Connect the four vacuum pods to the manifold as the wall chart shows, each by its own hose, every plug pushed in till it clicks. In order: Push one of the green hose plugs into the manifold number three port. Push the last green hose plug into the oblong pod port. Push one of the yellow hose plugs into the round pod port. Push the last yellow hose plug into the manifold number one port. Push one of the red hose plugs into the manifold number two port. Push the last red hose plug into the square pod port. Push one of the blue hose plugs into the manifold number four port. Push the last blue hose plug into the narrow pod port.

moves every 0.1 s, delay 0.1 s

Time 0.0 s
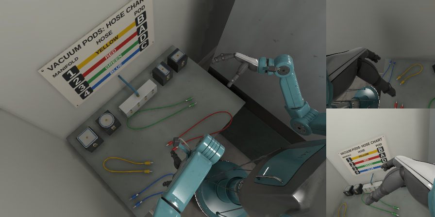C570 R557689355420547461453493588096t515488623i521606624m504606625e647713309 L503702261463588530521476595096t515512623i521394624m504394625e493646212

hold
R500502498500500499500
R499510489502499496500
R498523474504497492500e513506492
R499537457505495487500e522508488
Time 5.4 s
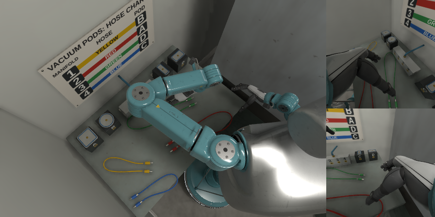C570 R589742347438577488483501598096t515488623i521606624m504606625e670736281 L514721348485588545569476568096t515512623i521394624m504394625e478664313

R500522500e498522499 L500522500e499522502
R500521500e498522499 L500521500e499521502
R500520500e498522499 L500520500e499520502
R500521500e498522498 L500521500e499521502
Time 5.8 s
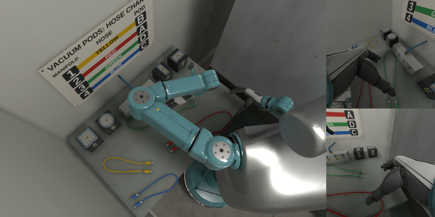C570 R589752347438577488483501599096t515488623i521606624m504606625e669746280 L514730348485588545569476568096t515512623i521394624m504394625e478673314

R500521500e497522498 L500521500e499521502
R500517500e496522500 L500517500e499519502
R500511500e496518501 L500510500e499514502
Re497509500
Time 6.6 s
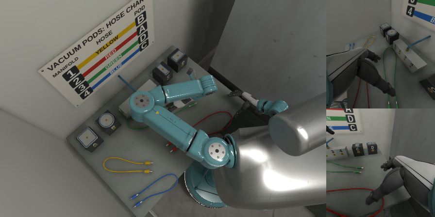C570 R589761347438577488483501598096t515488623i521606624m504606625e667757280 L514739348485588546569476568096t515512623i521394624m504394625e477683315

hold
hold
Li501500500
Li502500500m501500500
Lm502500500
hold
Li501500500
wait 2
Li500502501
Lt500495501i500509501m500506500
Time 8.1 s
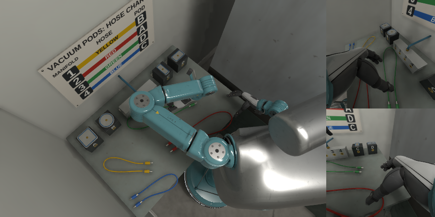C570 R589761347438577488483501598096t515488623i521606624m504606625e667757280 L514739348485588545569476568079t515501624i524409625m506406625e477683315

Lt500488500i500512500m500512500
Lt500488500i500512500m501512500
Lt500489500i500512500m501512500
Lt500490500i500511500m500512500
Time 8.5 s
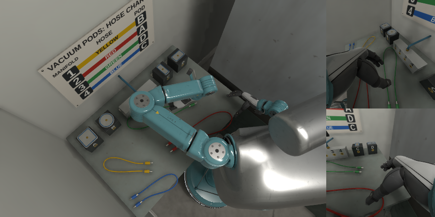C570 R589761347438577488483501598096t515488623i521606624m504606625e667757280 L514739348485588545569476568050t515487624i524424625m506421625e477683315

Lt500491500i500505500m500511500
Lt500491500i500504500m500505500
Lt500497500m500503500
Lt500496500
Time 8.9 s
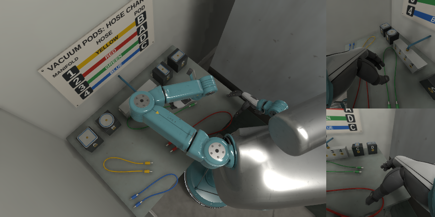C570 R589761347438577488483501598096t515488623i521606624m504606625e667757280 L514739348485588545569476568029t515476625i524432625m507432625e477683315

Lt500495499i500504499m500505499
Lt500498500i500501500m500501500
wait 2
Li500499500
hold
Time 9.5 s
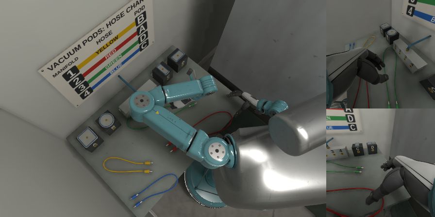C570 R589761347438577488483501598096t515488623i521606624m504606625e667757280 L514739348485588545569476568025t515473624i524434625m507434625e477683315

L501503500500500498500
L504507498500499496500
L507511497499498493500
L511515496499497490500e496511494
L513519495499496487500e495514491
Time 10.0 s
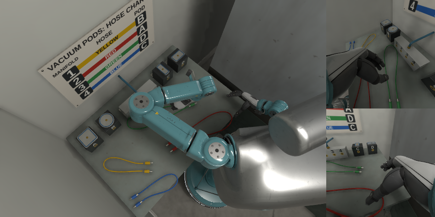C570 R589761347438577488483501598096t515488623i521606624m504606625e667757280 L515742347490589545567473569025t515473625i524433625m507434625e477685315

L516522493499495485500e495518489
L518524492499494483500e495519487
L520524492499492481500e493517484
L520523492499491479500e494518481
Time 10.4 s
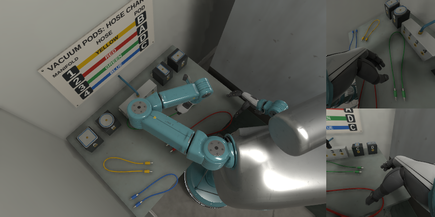C570 R589761347438577488483501598096t515488623i521606624m504606625e667757280 L523751344505590543554461574025t515473625i524433625m507434625e475692311

L521522493499489478500e492517478
L520521493500488478500e493516476
L518519495501486479500e492515473
L516517496502484479500e492512471
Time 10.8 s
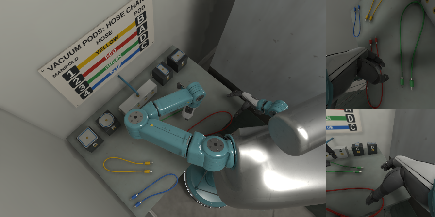C570 R589761347438577488483501598096t515488623i521606624m504606625e667757280 L532761341526586545528449582025t515473625i524433625m507434625e472699302

L512514498502483480500e492508470
L508511500503483481500e493505470
L503509502504482482500e493501470
L499507504505482484500e493498471
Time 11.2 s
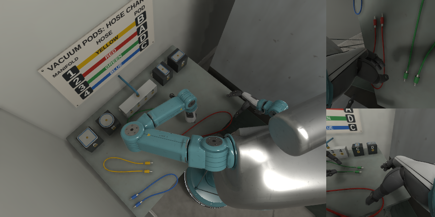C570 R589761347438577488483501598096t515488623i521606624m504606625e667757280 L538766341536577553496444583025t515473625i524433625m507434625e469703290

L494505505505482486500e494495472
L490504506506482488500e495492474
L488502506506483489500e495488478
L486500507507485491500e496487482
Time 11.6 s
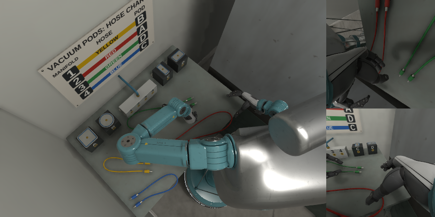C570 R589761347438577488483501598096t515488623i521606624m504606625e667757280 L536768344535563570459443571025t515473625i524433625m507434625e467702279

L484499507507486492500e496485484
L484498507507487493500e497485488
L484497506507488495500e498486491
L485496506506490496500e498486494
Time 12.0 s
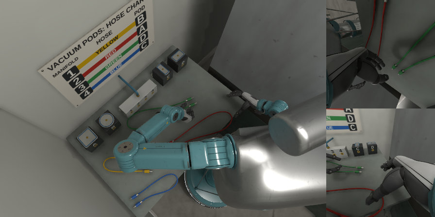C570 R589761347438577488483501598096t515488623i521606624m504606625e667757280 L529768347526552582438444555025t515473625i524433625m507434625e465696272

L487496506506491496500e498487496
L488495506506493497500e499488499
L490496505505494497500e499489500
L492496504505495498500e499491500
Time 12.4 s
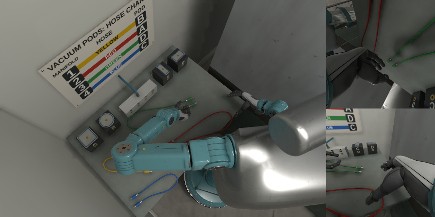C570 R589761347438577488483501598096t515488623i521606624m504606625e667757280 L524766350518544588429443542025t515473625i524433625m507434625e464690270

L494496503504496498500
L496497502503497499500
L497498502502498499500
L498499501
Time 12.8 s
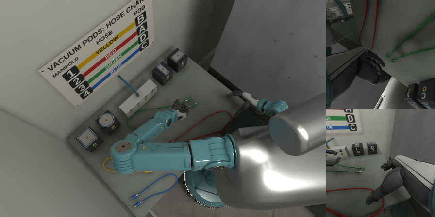C570 R589761347438577488483501598096t515488623i521606624m504606625e667757280 L520764352512537592425443533025t515473625i524433625m507434625e464687270

hold
hold
hold
L501500501
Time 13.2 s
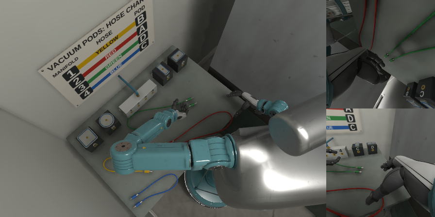C570 R589761347438577488483501598096t515488623i521606624m504606625e667757280 L520763352512536592424443532025t515473625i524433625m507434625e464687270

L504499502501498497500
L510497505501495491500
L517494508501491483500
L522491512501486477500
